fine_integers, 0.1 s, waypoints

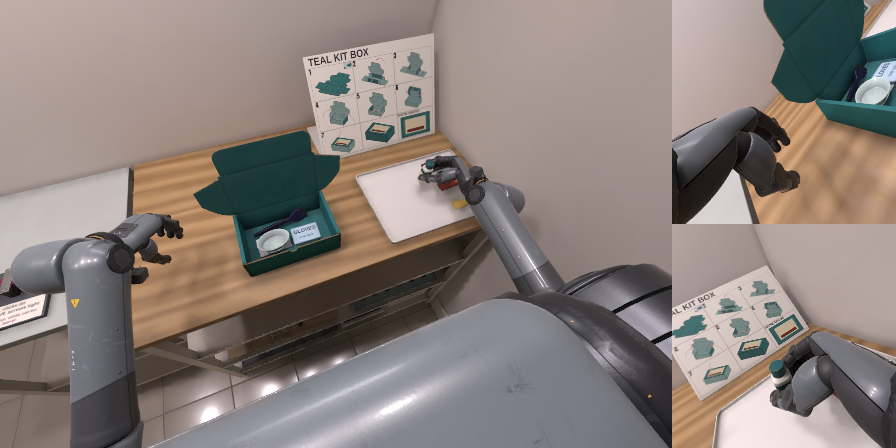R 531 -461 931, 62 61 -50, 70 -72 0, 23, tips 17 26 123, 25 64 124, 6 68 125, -13 40 60. L 522 212 962, 14 -5 -99, -89 43 -15, 40, tips 17 -19 123, 26 -75 125, 6 -75 124, -15 -75 121. Base. Camera 115 -26 1497, 51 -20 -84, -36 -93 0
53101,-46076,93123,-22533,-9094,-13061,2349,1685,2561,12342,2504,6359,12380,560,6762,12490,-1326,4043,6012,52221,21162,96210,-16190,25824,-1813,3976,1693,-1869,12336,2609,-7492,12457,560,-7499,12444,-1510,-7512,12108,0,0,0

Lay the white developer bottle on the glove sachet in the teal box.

53070,-46076,93226,-22521,-9093,-13065,871,1723,3130,12218,2507,6333,12403,560,6264,12293,-1326,4142,5937,52232,21155,96218,-16061,25870,-1768,3916,1636,-1991,12338,2600,-7502,12455,560,-7414,12436,-1502,-7525,12108,-9,1,5
